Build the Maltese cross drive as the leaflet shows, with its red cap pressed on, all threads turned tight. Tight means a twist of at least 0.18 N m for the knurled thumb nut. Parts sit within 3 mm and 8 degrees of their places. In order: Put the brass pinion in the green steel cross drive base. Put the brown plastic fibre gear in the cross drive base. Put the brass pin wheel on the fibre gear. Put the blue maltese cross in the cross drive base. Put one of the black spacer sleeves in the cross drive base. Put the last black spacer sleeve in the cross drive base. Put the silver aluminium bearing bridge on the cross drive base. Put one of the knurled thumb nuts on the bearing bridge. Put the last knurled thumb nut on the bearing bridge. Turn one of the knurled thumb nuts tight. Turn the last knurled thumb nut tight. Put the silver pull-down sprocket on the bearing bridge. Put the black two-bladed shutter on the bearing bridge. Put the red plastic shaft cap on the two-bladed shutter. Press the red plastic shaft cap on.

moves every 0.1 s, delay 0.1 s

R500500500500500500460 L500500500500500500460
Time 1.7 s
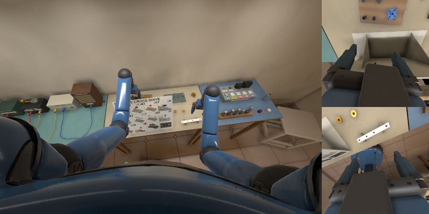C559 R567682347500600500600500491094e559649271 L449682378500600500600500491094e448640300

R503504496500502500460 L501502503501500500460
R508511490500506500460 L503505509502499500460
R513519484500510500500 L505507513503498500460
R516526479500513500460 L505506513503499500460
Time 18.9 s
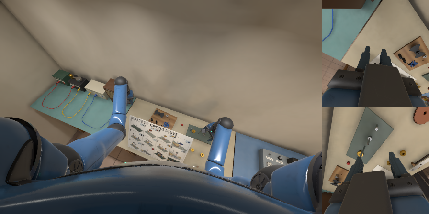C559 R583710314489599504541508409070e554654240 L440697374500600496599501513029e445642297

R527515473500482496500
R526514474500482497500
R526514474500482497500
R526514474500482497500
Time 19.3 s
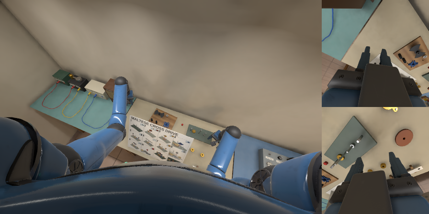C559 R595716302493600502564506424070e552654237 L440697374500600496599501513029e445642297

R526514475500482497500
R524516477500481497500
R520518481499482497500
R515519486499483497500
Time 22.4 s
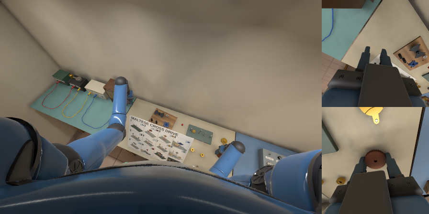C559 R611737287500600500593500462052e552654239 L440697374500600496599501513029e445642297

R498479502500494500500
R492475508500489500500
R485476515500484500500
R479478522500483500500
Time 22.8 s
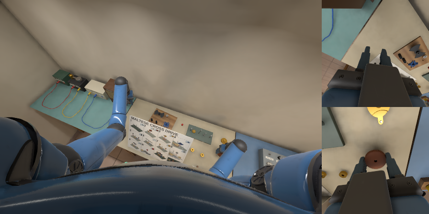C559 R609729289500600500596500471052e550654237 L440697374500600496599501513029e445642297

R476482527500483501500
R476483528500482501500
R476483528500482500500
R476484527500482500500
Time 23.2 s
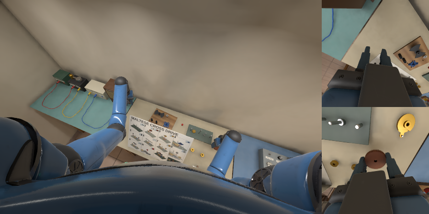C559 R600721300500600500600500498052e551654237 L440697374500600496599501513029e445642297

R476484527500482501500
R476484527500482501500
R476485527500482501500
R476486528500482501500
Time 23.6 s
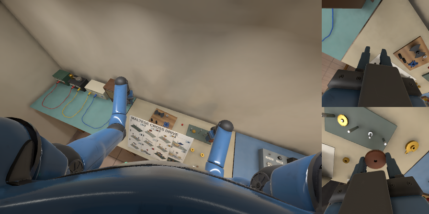C559 R589713312501600499597500526052e554654240 L440697374500600496599501513029e445642297

R476487528501483500500
R479494524501483500500
R484502518500484501500
R491507510500488501500
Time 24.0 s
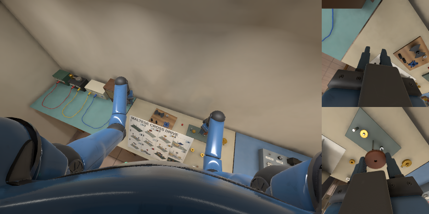C559 R579709324501600500586499551052e557654247 L440697374500600496599501513029e445642297

R497508504500493500500
R500505501500497500500
hold
R500500499501500500500
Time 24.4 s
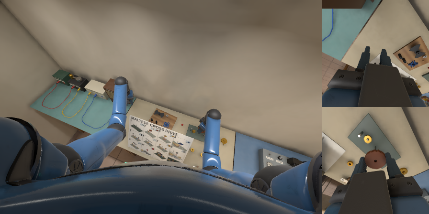C559 R576712327500600499579500561052e557654249 L440697374500600496599501513029e445642297

hold
hold
R501500500
R501501500
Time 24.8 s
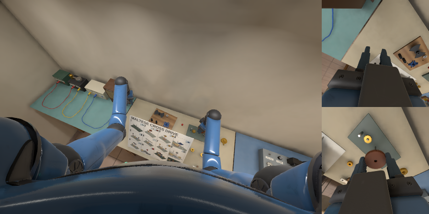C559 R576712326500600500579500561052e557654249 L440697374500600496599501513029e445642297

R500504500
R500506500
R500506500
R500505500
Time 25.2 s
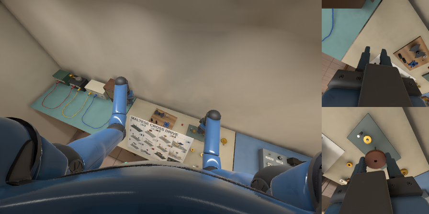C559 R577714326500600500579500561052e557654249 L440697374500600496599501513029e445642297

R500503500
hold
hold
R500508500
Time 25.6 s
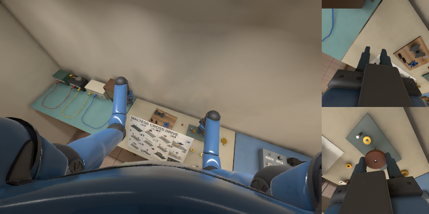C559 R577715327500600500579500561052e557654249 L440697374500600496599501513029e445642297

R500516500
R500521500
R500523500
R500524500
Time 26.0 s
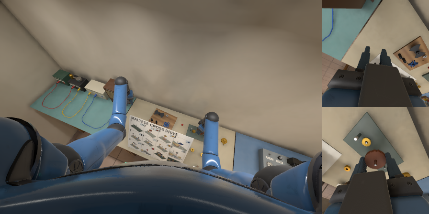C559 R577721327500600500579500561052e557654250 L440697374500600496599501513029e445642297

R500523500
R500518500
R500513500500500500510
R500507500
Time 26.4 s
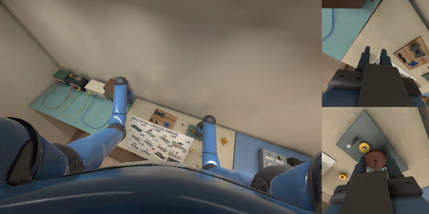C559 R577731327500600500579500561052e557654251 L440697374500600496599501513029e445642297

hold
R500500500
hold
hold
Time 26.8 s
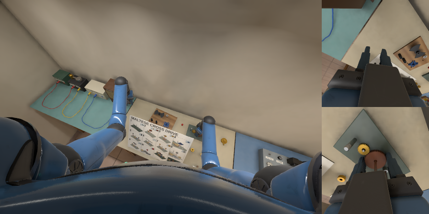C559 R577733327500600500579500561062e558654252 L440697374500600496599501513029e445642297

hold
hold
R500488499500499500500
R503477498500499500467
R514471493500498500500
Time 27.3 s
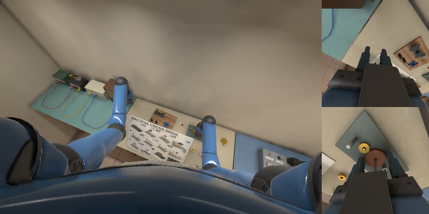C559 R577730326500600500579500562062e557654251 L440697374500600496599501513029e445642297

R527471488500497500500
R537476485500497500500
R542482484499497500500
R545491485499496500500
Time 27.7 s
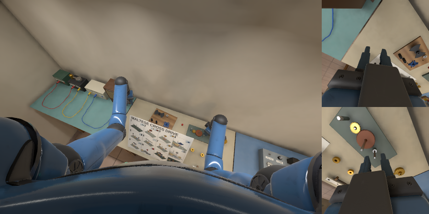C559 R590718321500600500576500565029e558654248 L440697374500600496599500513029e445642297

R547498488500496499500
R548504489500497499500
R548509489499497500500
R545514489499496500500
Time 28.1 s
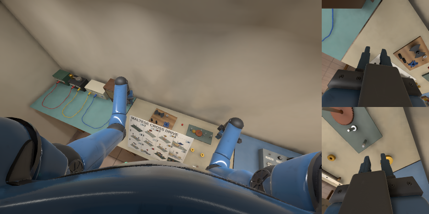C559 R610718316500600500572500569029e562653251 L440697374500600496599500513029e445642297

R540519490500496499500
R527520494
R513517497500498499500
R504509499
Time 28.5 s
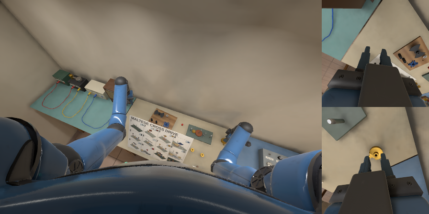C559 R624726312500600500569500572029e569652256 L439697374500600496599501513029e444642297

hold
hold
hold
R499506500500497500500
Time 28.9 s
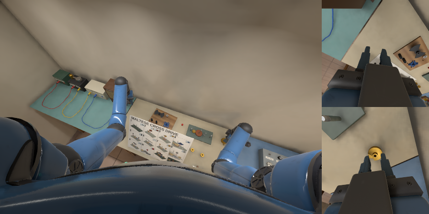C559 R625727312500600500568500573029e570652257 L440697374500600496599501513029e445642297

R499512500500494500500
R499514500500495500500
R500514500
R500509500
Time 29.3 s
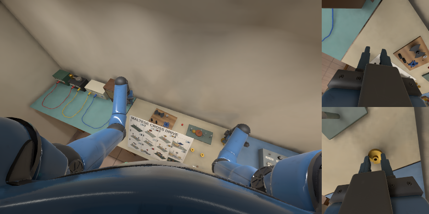C559 R625733312500600500564500577029e571651257 L440697374500600496599501513029e445642297

hold
hold
R500500499500500500471
hold
hold
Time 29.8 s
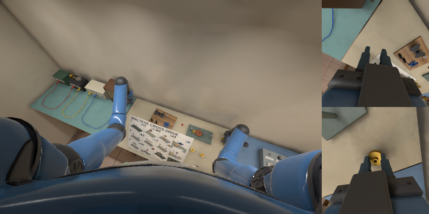C559 R625734312500600500564500577029e571651258 L440697374500600496599501513029e445642297

hold
hold
hold
hold
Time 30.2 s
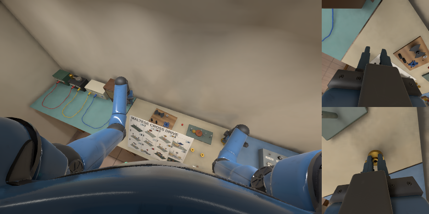C559 R625734312500600500564500577015e571651258 L440697374500600496599501513029e445642297

hold
R499490500500503500500
R497479501500507500500
R492473503500512500500
R487472504500516500500
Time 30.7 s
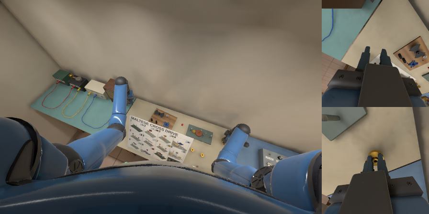C559 R624729312500600500567500574015e569652256 L439697374500600496599501513029e444642297

R482474505500518501500
R479477506500518501500
R478480506500518500500
R479482506500518500500
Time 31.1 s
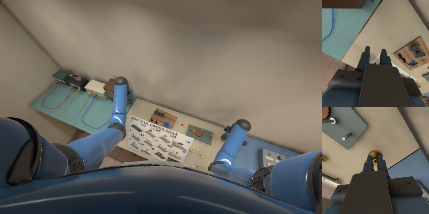C559 R617718314500600500584500554015e565653254 L440697374500600496599501513029e445642297

R479485506500519501500
R480487506500519501500
R480488506500518500500
R480489506500518500500
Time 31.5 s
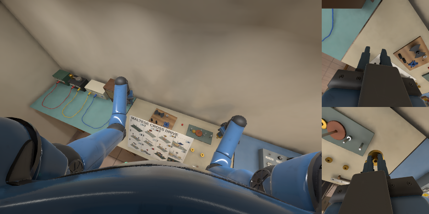C559 R608711317500600500596500528015e562653251 L440697374500600496599501513029e445642297

R481490505500518500500
R482491505500518500500
R481492506500518500500
R481492506500519501500
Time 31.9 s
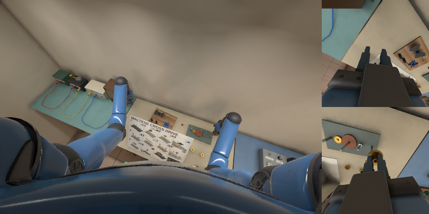C559 R599707320500600500600500500015e560654250 L440697374500600496599501513029e445642297

R481492505500519501500
R480493506500518500500
R478496506500518500500
R478497506501518500500
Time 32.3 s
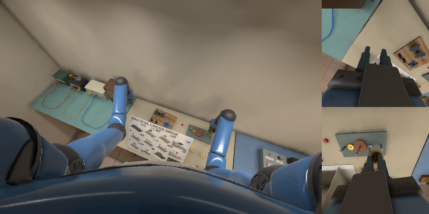C559 R590704322500600499596500472015e559654250 L440697374500600496599501513029e445642297

R479499506501519500500
R480502506500519500500
R482506505500518501500
R485510505500517501500
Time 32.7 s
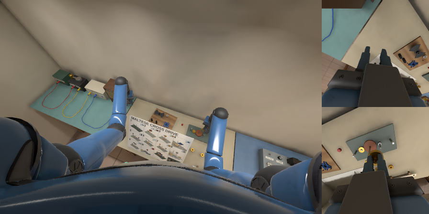C559 R581704325501600500584499446015e557654249 L440697374500600496599501513029e445642297

R491511503500513500500
R496510501500508500500
hold
R500501499
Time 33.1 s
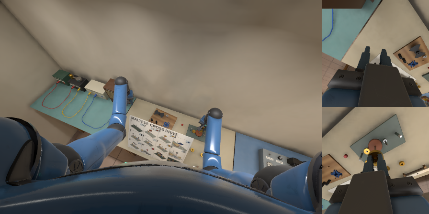C559 R577709327500600500572500430015e557654249 L440697374500600496599501513029e445642297

hold
hold
R500500500
R500501501500499500500
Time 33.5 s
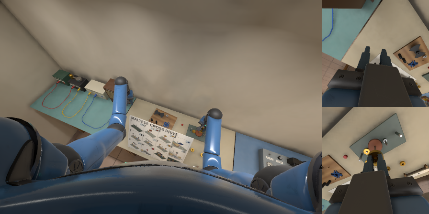C559 R577709326500600500572500430015e557654249 L440697374500600496599501513029e445642297

R500503501
R500505500
R500506499
R500505499
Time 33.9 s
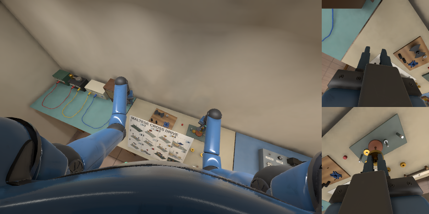C559 R577711327500600500572500431015e557654249 L440697374500600496599501513029e445642297

R500503500
hold
hold
hold
R500509500
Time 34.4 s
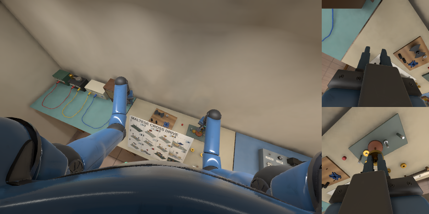C559 R577713327500600500572500431015e557654249 L440697374500600496599501513029e445642297

R500520500
R500525500
R500526500
R500522500
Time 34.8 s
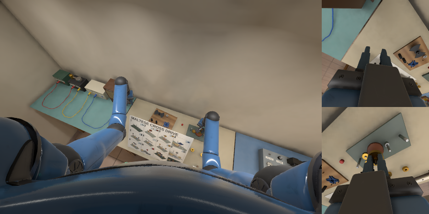C559 R577720327500600499572500431015e557654250 L440697374500600496599501513029e445642297

R500517500501499500511
R500509500
R500503500500500500500
hold
